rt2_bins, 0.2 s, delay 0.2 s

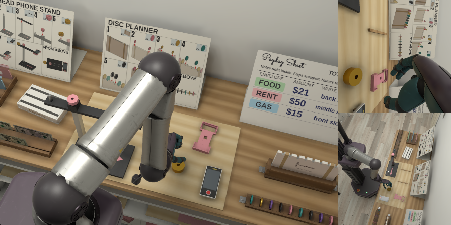R 477 -170 135, 40 -56 -73, 82 57 2, 46, tips 15 16 124, 24 77 125, 6 77 126, -9 40 66, -21 39 60. Base. Camera -233 -294 1359, 57 13 -81, 27 -96 3

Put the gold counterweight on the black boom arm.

0 128 128 111 122 124 146 133 128 128 128 128 128 128 128 128 128 128 128 128 128 128 128 128 128 128
